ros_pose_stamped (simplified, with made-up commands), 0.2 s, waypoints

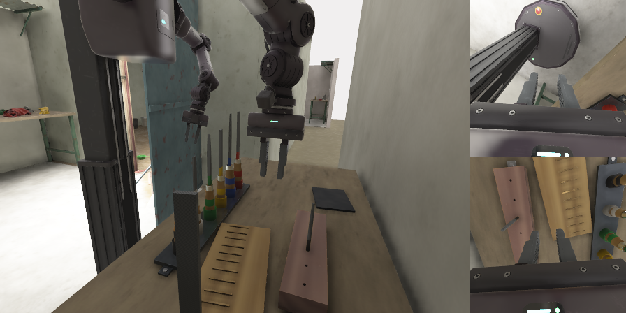R 445 -311 211, -4 -10 -99, -96 29 0, 26. L 143 218 156, -19 -23 -96, 97 10 -21, 30. Base. Camera 389 -784 379, -5 96 -28, 100 6 2
right_pose: {position: {x: 0.4454, y: -0.3112, z: 0.2112}, orientation: {x: 0.596, y: -0.802, z: 0.030, w: 0.044}}
right_gripper: {position: 0.0256}
left_pose: {position: {x: 0.1434, y: 0.2183, z: 0.1562}, orientation: {x: 0.653, y: 0.742, z: -0.150, w: 0.007}}
left_gripper: {position: 0.0297}
base: {forward: 0.0000, left: 0.0000, turn_left: 0.000}

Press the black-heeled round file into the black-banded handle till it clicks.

right_pose: {position: {x: 0.4908, y: -0.3261, z: 0.1974}, orientation: {x: 0.595, y: -0.802, z: 0.032, w: 0.042}}
left_pose: {position: {x: 0.1436, y: 0.2185, z: 0.1560}, orientation: {x: 0.653, y: 0.742, z: -0.150, w: 0.007}}
base: {forward: 0.0000, left: 0.0002, turn_left: 0.000}
